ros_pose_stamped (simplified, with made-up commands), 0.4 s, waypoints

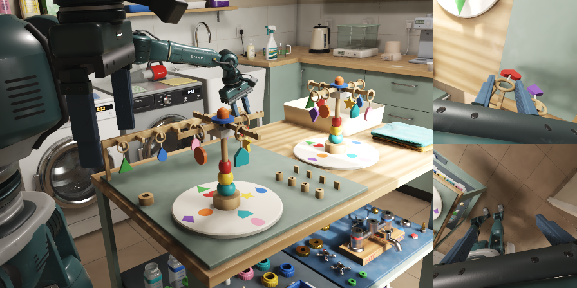R 339 -271 1237, 0 0 -100, 0 -100 0, 110. L 478 681 986, 22 18 -96, -74 -61 -29, 37. Base. Camera 489 -680 1372, -8 94 -34, 100 6 -5
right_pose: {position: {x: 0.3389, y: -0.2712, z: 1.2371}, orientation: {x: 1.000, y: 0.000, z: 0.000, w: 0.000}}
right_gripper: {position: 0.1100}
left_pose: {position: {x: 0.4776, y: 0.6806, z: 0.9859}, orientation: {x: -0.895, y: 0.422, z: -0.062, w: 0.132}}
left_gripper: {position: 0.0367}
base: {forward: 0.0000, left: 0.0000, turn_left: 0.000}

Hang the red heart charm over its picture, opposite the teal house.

right_pose: {position: {x: 0.3393, y: -0.2710, z: 1.2369}, orientation: {x: 1.000, y: 0.000, z: 0.000, w: 0.000}}
left_pose: {position: {x: 0.4759, y: 0.6032, z: 1.0035}, orientation: {x: -0.895, y: 0.421, z: -0.062, w: 0.132}}
left_gripper: {position: 0.0308}
base: {forward: 0.0001, left: -0.0001, turn_left: 0.000}
